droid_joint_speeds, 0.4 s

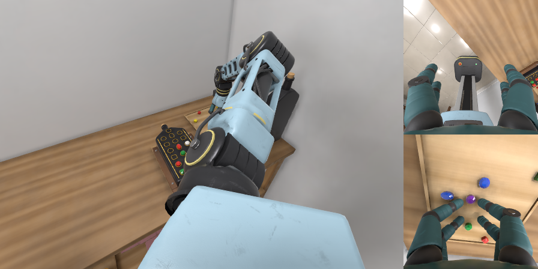R joints 42 114 -95 66 -46 54 64, 129 -750 35, 4 -3 -100, 60 80 0, 23, tips 19 -20 131, 19 20 131, -19 20 131, -19 -20 131. L joints 127 3 -99 68 -54 98 -26, 445 -37 347, 0 0 -100, 0 -100 0, 112, tips 19 66 131, 19 -66 131, -19 -66 131, -19 66 131. Torso joints 600. Base. Head -77 44. Camera 70 -83 563, 15 -70 -70, -98 -22 0

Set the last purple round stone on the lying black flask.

[0.01, -0.04, -0.05, -0.03, 0.03, -0.03, -0.02, 0.79, 0.000, 0.000, 0.000, 0.000, 0.000, 0.000, 0.000, 0.000, 0.000, 0.000, 0.000, 0.000, 0.00, 0.00, 0.00, 0.00, 0.00, 0.00, 0.00, 0.00, 0.000, 0.000, 0.000, 0.000, 0.000, 0.000, 0.000, 0.000, 0.000, 0.000, 0.000, 0.000, 0.000, 0.000, 0.000, 0.000, 0.00, 0.00]
